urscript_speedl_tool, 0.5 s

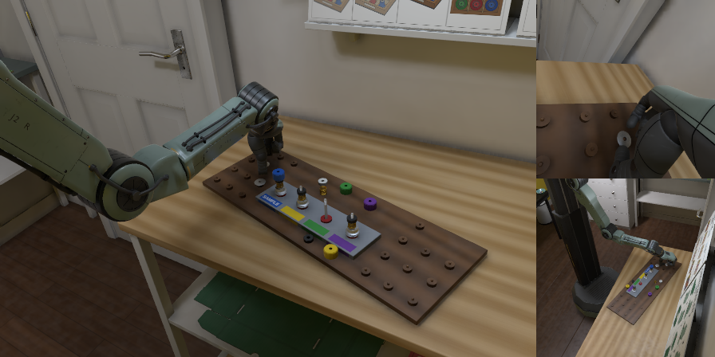R -86 651 1005, 0 100 0, 5 0 100, 20, tips 22 29 129, 23 84 131, 8 52 89, -13 49 79. Base. Camera 1473, -7 57 82, 99 12 0

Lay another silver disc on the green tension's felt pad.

speedl(in_tool([0.000, 0.000, 0.007, 0.00, 0.00, 0.00]), a=5)
rq_move(226)
set_thumb([0.000, 0.011, 0.000])
set_index([0.003, -0.010, 0.000])
set_middle([0.000, 0.000, 0.000])
set_ring([0.000, 0.000, 0.000])
set_base([0.000, 0.000, 0.000])
